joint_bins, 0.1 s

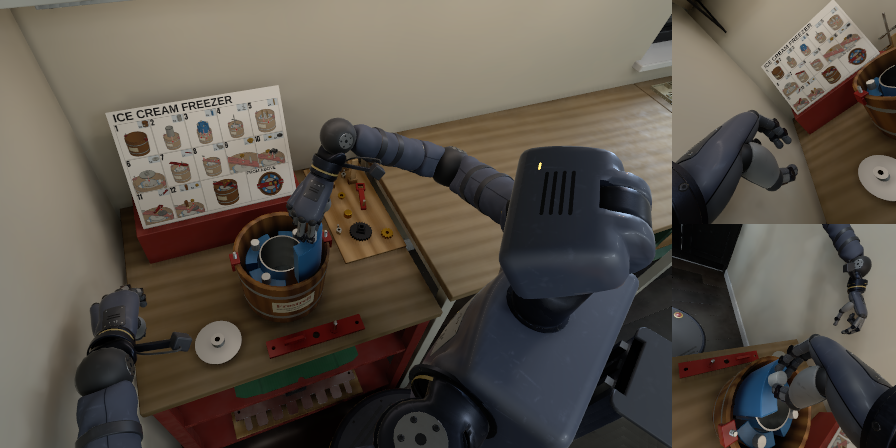R joints 63 30 -51 100 93 -86 -42, 480 -48 300, 6 3 -100, -22 97 2, 14, tips 15 31 124, 24 61 125, 6 59 125, -10 43 56, -22 41 51. L joints 81 75 -86 103 93 -29 -7, 590 314 296, 29 -18 -94, -80 49 -34, 32, tips 14 -24 124, 24 -70 125, 6 -71 125, -10 -40 66, -21 -39 60. Torso joints 723. Base. Camera 105 395 1063, 36 -51 -78, -77 -64 6

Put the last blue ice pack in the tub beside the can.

121 129 126 127 124 133 123 1 128 128 128 128 128 128 128 128 128 128 128 128 128 128 128 128 128 128 128 128 128 128 85 128 128 128 128 128 128 128 128 128 128 128 128 128 128 128 128 128 128 128
